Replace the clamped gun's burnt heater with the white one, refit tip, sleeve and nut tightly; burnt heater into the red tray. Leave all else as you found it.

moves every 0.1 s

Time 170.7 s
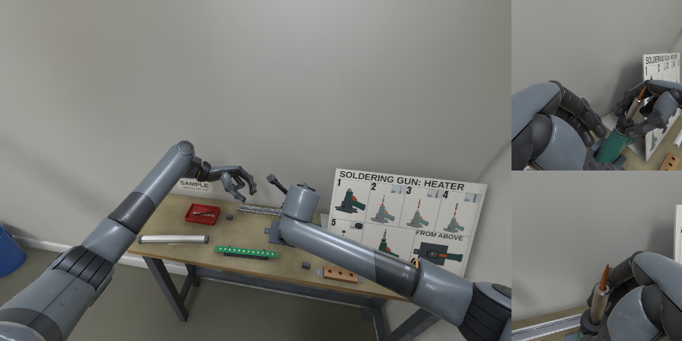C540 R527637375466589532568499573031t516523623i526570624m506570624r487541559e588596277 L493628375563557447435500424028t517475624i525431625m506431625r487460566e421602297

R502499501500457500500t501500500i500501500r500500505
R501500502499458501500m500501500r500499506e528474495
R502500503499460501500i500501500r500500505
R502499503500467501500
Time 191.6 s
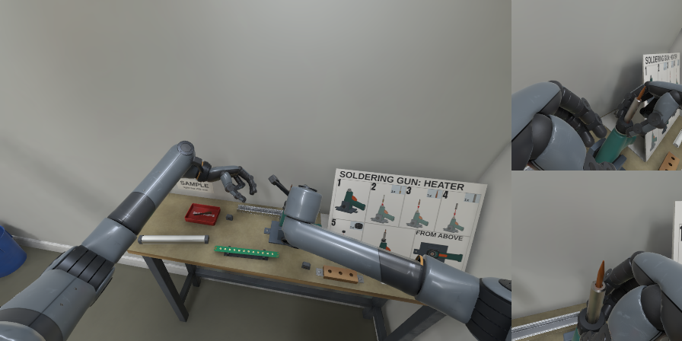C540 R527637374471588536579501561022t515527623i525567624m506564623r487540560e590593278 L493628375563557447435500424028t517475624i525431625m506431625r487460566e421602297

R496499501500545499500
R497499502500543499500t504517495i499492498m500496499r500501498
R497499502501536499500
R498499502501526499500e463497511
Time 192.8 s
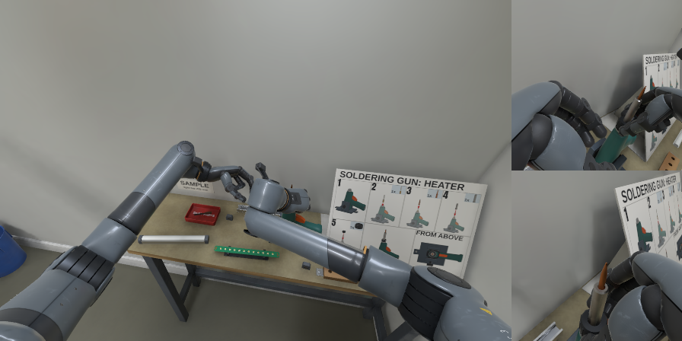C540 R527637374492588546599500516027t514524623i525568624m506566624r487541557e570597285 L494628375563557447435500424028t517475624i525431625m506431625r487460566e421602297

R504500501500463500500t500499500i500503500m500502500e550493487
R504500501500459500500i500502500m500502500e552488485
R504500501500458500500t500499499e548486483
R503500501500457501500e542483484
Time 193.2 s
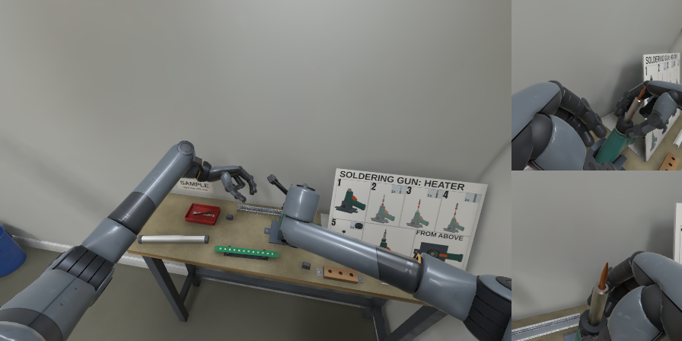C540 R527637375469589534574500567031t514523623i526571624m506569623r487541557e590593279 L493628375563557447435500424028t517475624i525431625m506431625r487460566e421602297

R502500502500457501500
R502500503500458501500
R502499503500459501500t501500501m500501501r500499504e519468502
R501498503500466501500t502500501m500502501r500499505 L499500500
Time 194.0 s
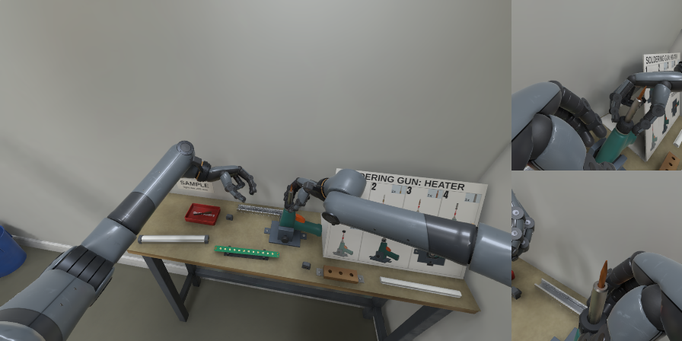C540 R527637375453588497493500600026t516524624i525568624m506567625r487540566e602574279 L493628375563557447435500424028t517475624i525431625m506431625r487460566e421602297

R501499500500499500500t500499500i500496500m500501500
R501500499500508500500t500506499i500498500m500497499
R500500498500518500500t501518496i500494498m500493497r500500498
R499500496499530500500t503526492i499490497m500488496r500500497e497529489 L501499499
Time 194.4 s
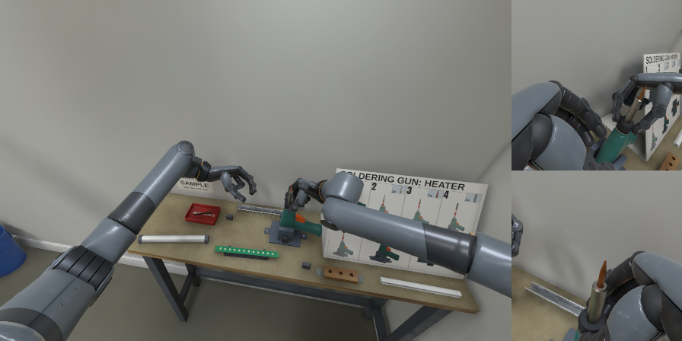C540 R528637375454589504511501599023t516526623i525567625m506565624r487540565e602578278 L493628375563557447435500424028t517475624i525431625m506431625r487460566e421602297

R499500497500540500500t504528491i499487496m500487495r500500497e489533493
R498499498501544500500t504526491r500500497
R498499498501544500500r500500497
R498499499501544500500m500488495r500500497e463520513
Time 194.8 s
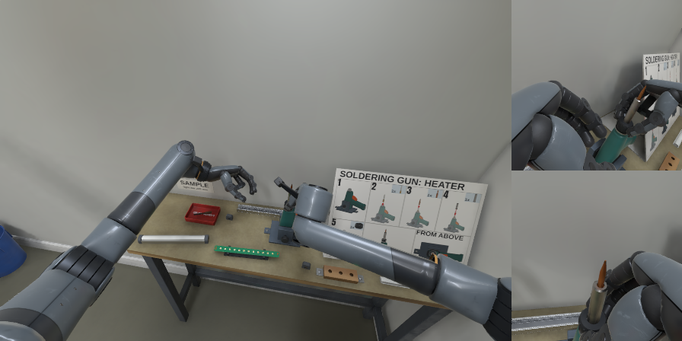C540 R527637374465588531568501573022t516527623i525566624m506564624r487540561e595591277 L494628375563557447435500424028t517475624i525431625m506431625r487460566e421602297

R498499499500545499500r500500497
R497499500500545499500
R497499501500543499500t505527490r500501498e444507519
R498499501500536499500
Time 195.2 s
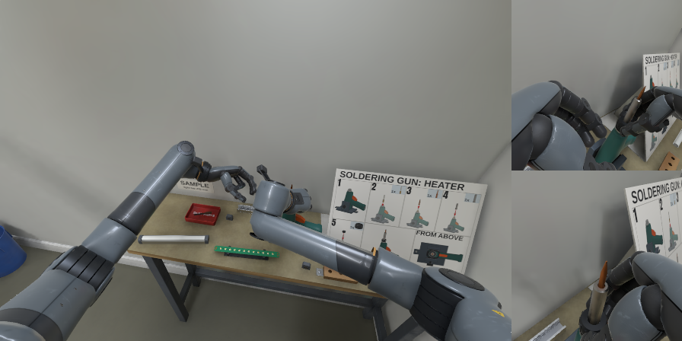C540 R527637374491589546598501519022t514527623i525566624m506565624r487541558e574597284 L494628375563557447435500424028t517475624i525431625m506431625r487460566e421602297

R499499501500526499500
R500499501500514499500t507527491r500501499
hold
hold
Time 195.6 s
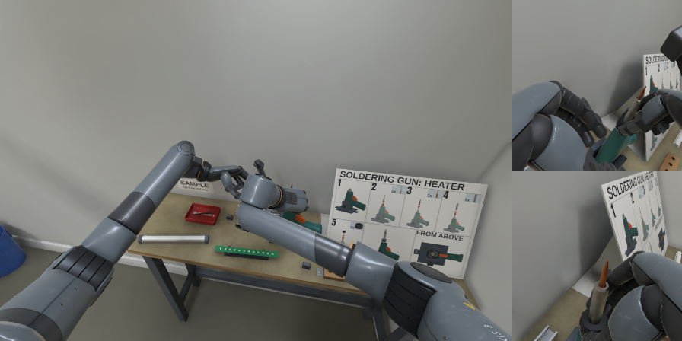C540 R527637374499589546600500502022t513527623i525566624m506565624r487542557e564596286 L494628375563557447435500424028t517475624i525431625m506431625r487460566e421602297

Rt507520494i499491497m500490496r500501499
R502499501500498500500t502507499i500497499m500497499r500501500
R502499501500490500500t500499500i500501500m500501500r500499500
R503499501501482500500i500501500m500501500r500499501
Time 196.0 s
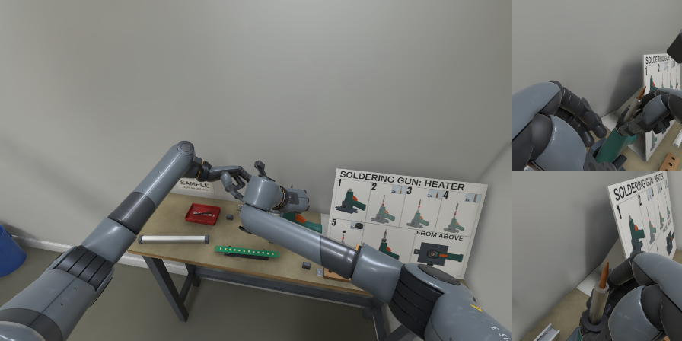C540 R527637374495589546599500512025t513525623i525567625m506567625r487542557e567597286 L494628375563557447435500424028t517475624i525431625m506431625r487460566e421602297

R504499501501471500500t500499500i500502500m500502500e542496491
R504500501500462500500t500499500i500503500m500502500e552492487
R504500500499458500500t500498499i500503500m500503500e552489484
R504500500499458500500e547486483
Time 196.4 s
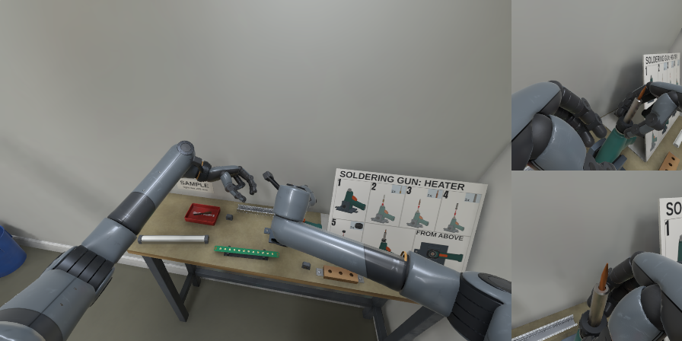C540 R527637375472589537579500561031t513522623i526570625m506570625r487542558e585594281 L493628375563557447435500424028t517475624i525431625m506431625r487460566e421602297

R502500501500458501500i500501500e541482484 L499500500
R501500502500457501500 L499500500
R501500503500457501500t501500501m500501500r500499503
R502500503500459501500t502500501i500501500r500499505
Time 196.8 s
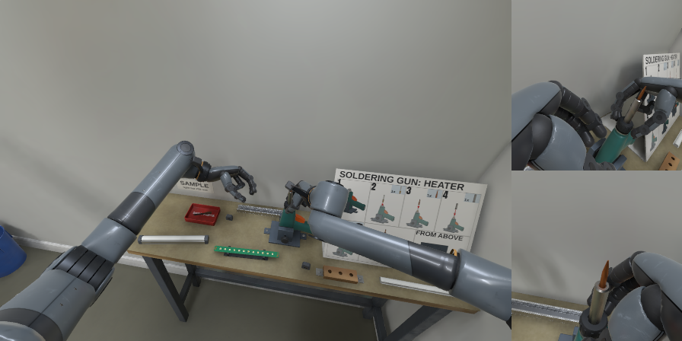C540 R527638375456589513528501596033t514522623i526570625m506571625r487541559e599586276 L493628375563557447435500424028t517475624i525431625m506431625r487460566e421602297

R502499502500466501500t503501501r500499506
R501497502500475501500t503502501i500497500m500497500r500500506
R500498502500484501500t502505500i500495500m500495500r500500504e501477509
R501498502501490500500t501505500m500495500
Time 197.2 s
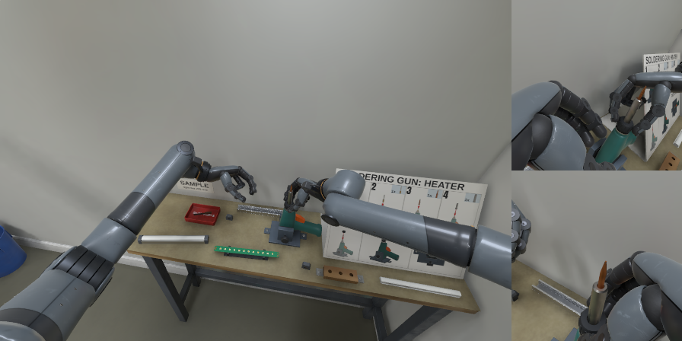C540 R527637375453588497496500600027t517524624i525568625m506568625r487540566e602575279 L493628375563557447435500424028t517475624i525431625m506431625r487460566e421602297

R501499500500494500500t500505500i500495500m500495500
R501499500500499500500t500507498i500497499m500497498
R501500499500507500500t502520494i499491497m500491496r500500498 L501500500
R501500498500515500500t503532488i499485495m500486494r500500497
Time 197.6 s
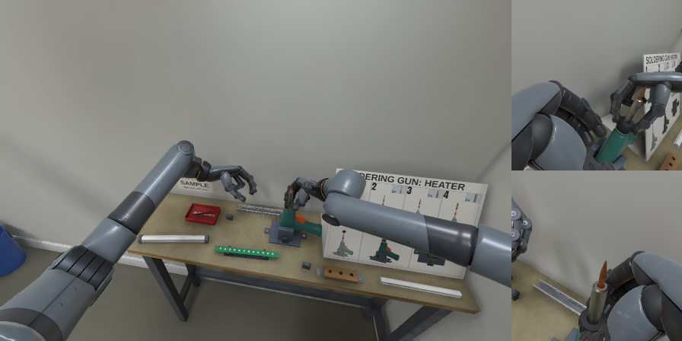C540 R528637375453588499499501600023t516527623i525566624m506565624r487541565e602574279 L494628375563557447435500424028t517475624i525431625m506431625r487460566e421602297

R500500497500525500500t504534486i499483494m500485493
R500500497500533499500t505534486i498482494m500484493r500500497e493529492
R500500498500536500500t507533487m500483493r500500497
R499499498500537500500i498481494
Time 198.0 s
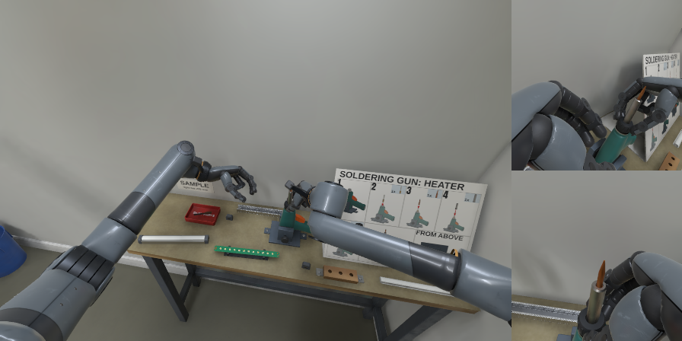C540 R528637375458588521545501589020t512528623i525566624m506563624r487541561e600586276 L493628375563557447435500424028t517475624i525431625m506431625r487460566e421602297

R498499499501537500500t510533487m500486494r500500497e474520508
R497500499501537500500
R497500500500537499500t512530489i499483494m500487494r500501497
R497500500500538499500t513527491i499484495m500488495e457511517
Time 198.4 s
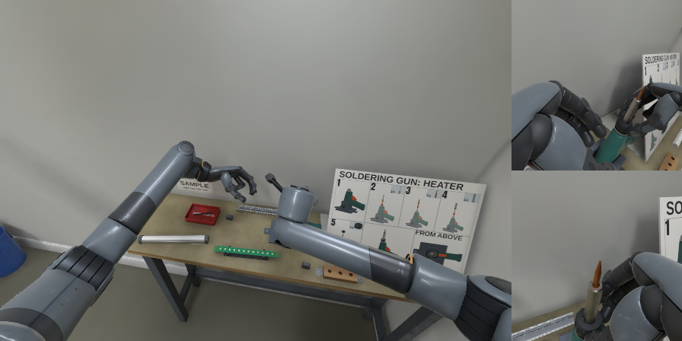C540 R528637374475589539585501552018t511529622i525566625m506561623r487541558e587594280 L493628375563557447435500424028t517475624i525431625m506431625r487460566e421602298

R495499503500537499500t513524492i499487495m500493496r500501498 L499501501
R495499505500536499500t513520494i499488496m500496498r500501499
R495499506501530499500t507517495i499491497r500501499
R497499506501521499500
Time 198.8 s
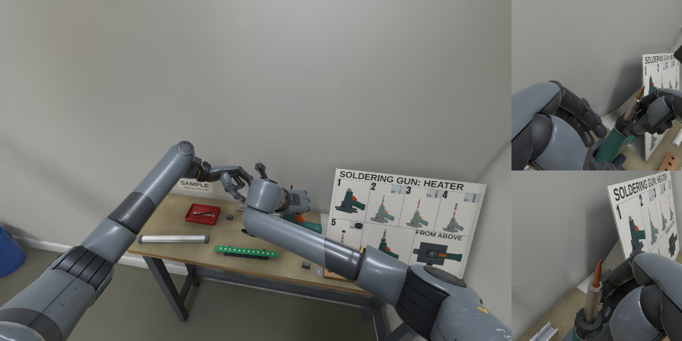C540 R527637374496589546600500508017t509530622i525566625m506562624r486542557e569597286 L493628375563557447435501424028t517475624i525431625m506431625r487460566e421602298

R499499506501512500500t509518495i499489497m500494497
Rt512520494i499488496m500491495
Rt513521494i499487496m500490495
hold
R500499505t510516496i499490497m500492496 L501501501
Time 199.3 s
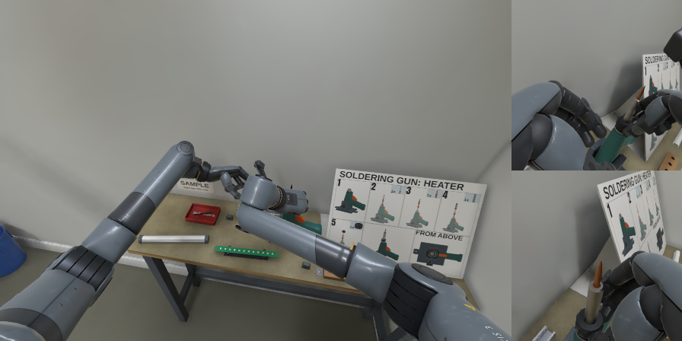C540 R527637374499588547600500501016t507531621i525566624m506562624r486543556e564597287 L493628375563557447435501424028t517475624i525431625m506431625r487460566e421602298

R500500505500499500500t504506499i500497499m500497499
R500500506500497500500t500499500i500501500m500501500e504495503
R501500506500490500500t500499500i500501500m500502500
R501500505500481500500t501498500i500502500m500502500
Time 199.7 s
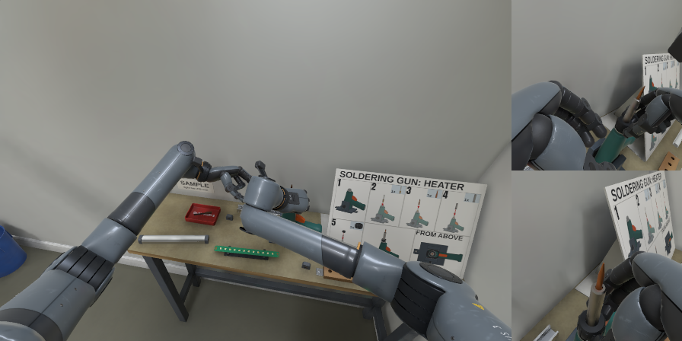C540 R527637374495588546599500511021t504528621i525567625m506565624r486543556e567596286 L494628375563557447435501424028t517475624i525431625m506431625r487460566e421602297

R502501504500471500500t502498500i500503500m500502500
R503501503500462500500t505496501i500504500m500505500r500499502e549493487 L500500501
R503501502500458500500t509496502i500502500m500506500r500499505
R503501501500457500500t512497502i500501500r500499505
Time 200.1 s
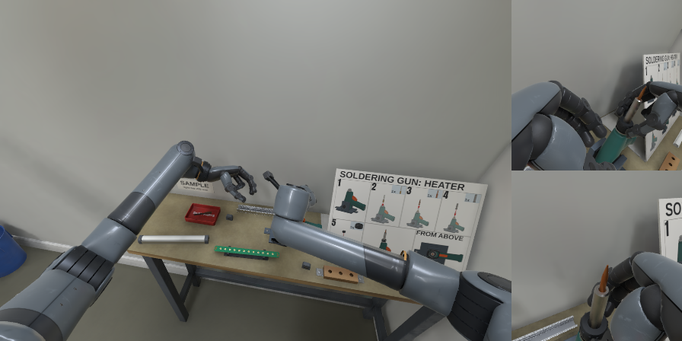C540 R527637375472588537579500561032t511522623i526571625m506570624r487541560e585594281 L493628375563557447435500424028t517475624i525431625m506431625r487460566e421602297

R502501501499457501500t512499502r500499506e541482485
R501500502499457501500t509500501r500499505
R501500503500457501500t502501500r500499504
R501500502500458501500t497501500e519468502 L500500500
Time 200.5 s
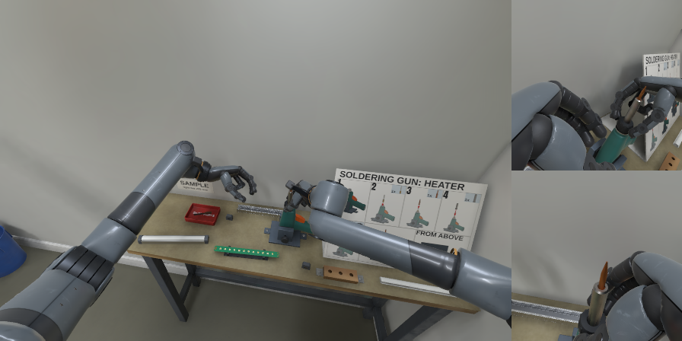C540 R527637375456589513529501596033t520522624i526571625m506572624r487540566e599586276 L493628375563557447435500424028t517475624i525431625m506431625r487460566e421602297

R501499502500466501500r500500501
R501498502500475501500t498503500i500498500m500498500r500500501
R501499501500483501500t499505500i500495500m500496500
R501498501501490500500t500505500m500496500
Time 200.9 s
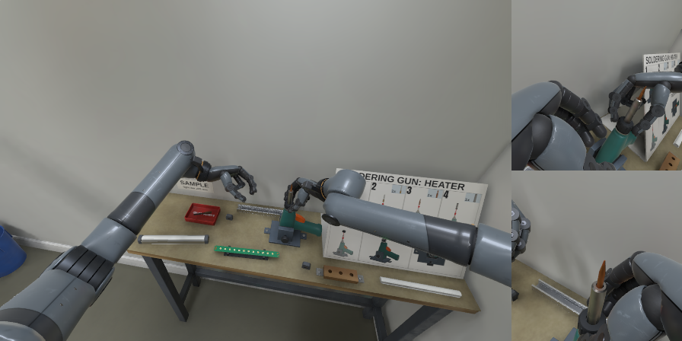C540 R528637375453588497495501600028t517524624i525568625m506569624r487540567e602574279 L494628375563557447435500424028t517475624i525431625m506431625r487460566e421602297

R500498501500495500500t500500499i500495500m500496500
R501499501i500499500m500496500
R500500500500506500500t500503499m500501500
R500501498500514500500t501517496i500494498m500496498r500500498
